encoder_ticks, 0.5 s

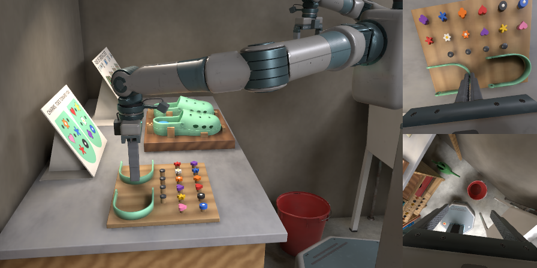R joints 99 33 -78 115 -76 102 -96, 507 -124 248, 0 0 -100, 0 -100 0, 128. L joints 93 104 -103 76 -89 80 31, 280 849 39, 0 0 -100, -86 52 0, 5. Torso joints 651. Base. Camera -581 1276 501, 75 -57 -34, -60 -80 0
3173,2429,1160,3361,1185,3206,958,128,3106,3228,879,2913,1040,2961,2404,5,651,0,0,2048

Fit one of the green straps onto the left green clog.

3173,2429,1160,3360,1185,3206,957,128,3108,3206,940,2896,1027,3023,2376,0,651,0,0,2048
